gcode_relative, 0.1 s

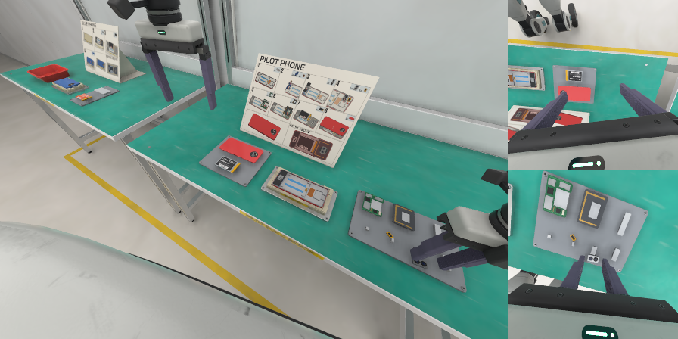R 362 -324 43, 0 -1 -100, -5 -100 1, 42. L 520 335 235, 0 0 -100, 0 100 0, 128. Base. Camera 144 24 464, 62 20 -76, 31 -95 0

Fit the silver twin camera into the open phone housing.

T1 G91 G1 X-0.8 Y0.9 Z-5.7 A0.0 B-0.2 C-1.5 S42.3
